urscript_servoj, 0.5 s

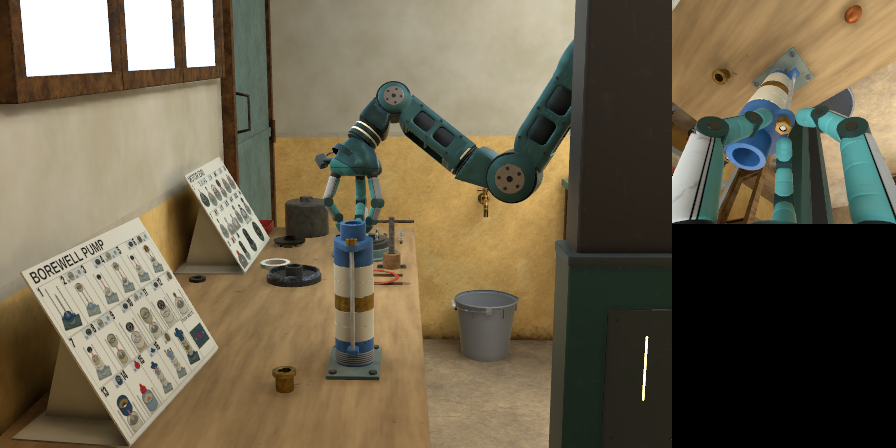R joints -71 23 104 31 -93 155, 148 444 255, -15 2 -99, 35 -93 -8, 30, tips 0 -23 153, 20 12 153, -20 12 152. Torso joints 796. Base. Camera -1365 371 565, 98 7 -20, 7 -100 -2
servoj([-1.2417, 0.3931, 1.8221, 0.5481, -1.6157, 2.6982])
rq_move(203)
set_thumb([0.000, -0.023, 0.153])
set_index([0.020, 0.012, 0.153])
set_middle([-0.020, 0.012, 0.152])
set_torso([0.796])
set_base([0.000, 0.000, 0.0000])

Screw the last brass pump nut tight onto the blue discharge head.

servoj([-1.2081, 0.5197, 1.5992, 0.8145, -1.8432, 2.2702])
set_index([0.020, 0.011, 0.153])
